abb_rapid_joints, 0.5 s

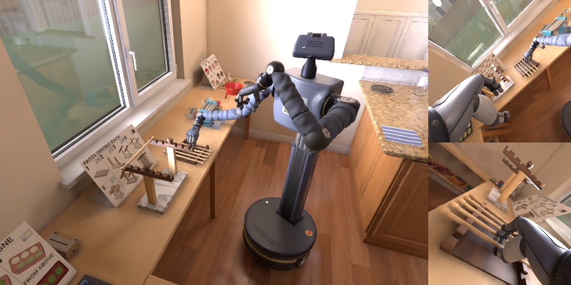R joints -7 33 47 56 86 -76 -96, 350 -584 29, 31 15 -94, 85 40 34, 8, tips 15 34 124, 24 57 125, 7 57 125, -10 40 65, -21 39 58. L joints 90 12 -52 109 85 -93 25, 393 -71 533, 0 0 -100, -36 93 0, 45, tips 15 -17 124, 24 -77 125, 6 -77 125, -10 -40 66, -21 -39 59. Torso joints 810. Base. Camera 1200 636 1059, -54 -63 -56, -76 65 0
T_ROB_R: MoveAbsJ [-7.3,32.5,47.1,56.1,86.5,-76.4,-95.9], vmax, fine, tool0;
T_ROB_R: g_MoveTo 8.3;
T_ROB_R: Set_thumb [14.8,34.1,124.2];
T_ROB_R: Set_index [23.7,57.4,125.3];
T_ROB_R: Set_middle [6.7,57.5,125.1];
T_ROB_R: Set_ring [-9.7,40.3,64.9];
T_ROB_R: Set_little [-21.5,39.3,58.5];
T_ROB_L: MoveAbsJ [89.9,12.2,-51.8,108.6,85.1,-93.2,25.5], vmax, fine, tool0;
T_ROB_L: g_MoveTo 45.4;
T_ROB_L: Set_thumb [14.8,-16.5,124.4];
T_ROB_L: Set_index [23.7,-76.7,125.3];
T_ROB_L: Set_middle [6.1,-77.1,125.2];
T_ROB_L: Set_ring [-9.7,-40.0,65.7];
T_ROB_L: Set_little [-21.1,-38.8,59.3];
Set_torso [810.3];
Set_base [0.0,0.0,0.0];

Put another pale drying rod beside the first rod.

T_ROB_R: MoveAbsJ [-10.4,32.7,48.8,64.7,86.7,-77.8,-88.9], vmax, fine, tool0;
T_ROB_R: g_MoveTo 0.0;
T_ROB_R: Set_thumb [15.5,43.5,121.7];
T_ROB_R: Set_index [22.6,53.5,124.3];
T_ROB_R: Set_middle [6.0,52.7,123.2];
T_ROB_R: Set_ring [-9.6,39.9,58.8];
T_ROB_R: Set_little [-20.1,39.6,54.4];
T_ROB_L: g_MoveTo 45.5;
T_ROB_L: Set_thumb [14.9,-15.9,124.4];
T_ROB_L: Set_index [23.7,-77.4,126.1];
T_ROB_L: Set_middle [6.2,-77.2,125.2];
T_ROB_L: Set_ring [-9.7,-40.0,65.9];
T_ROB_L: Set_little [-20.8,-38.8,59.3];
